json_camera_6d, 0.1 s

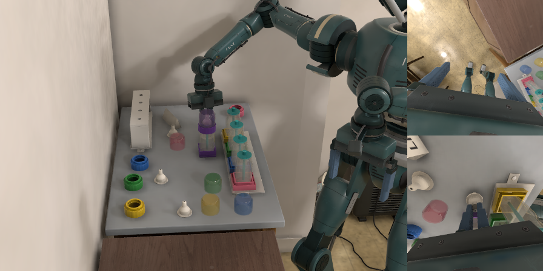R 12 -31 1837, 7 94 33, 95 -17 28, 11. L 328 101 1146, 0 86 51, -72 -35 60, 110. Base. Camera 962, 0 -86 -51
{"right": {"position": [0.012, -0.031, 1.837], "rotation": [-0.319, -0.295, 0.901, 0.945, -0.168, 0.280], "gripper": 0.011}, "left": {"position": [0.328, 0.101, 1.146], "rotation": [-0.691, 0.369, -0.621, -0.723, -0.349, 0.596], "gripper": 0.110}, "base": [0.000, 0.000, 0.000]}

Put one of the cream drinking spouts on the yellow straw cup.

{"right": {"position": [0.016, -0.063, 1.818], "rotation": [-0.398, -0.279, 0.874, 0.913, -0.209, 0.350], "gripper": 0.009}, "left": {"position": [0.329, 0.101, 1.146], "rotation": [-0.691, 0.369, -0.621, -0.723, -0.350, 0.596], "gripper": 0.110}, "base": [0.000, 0.000, 0.000]}
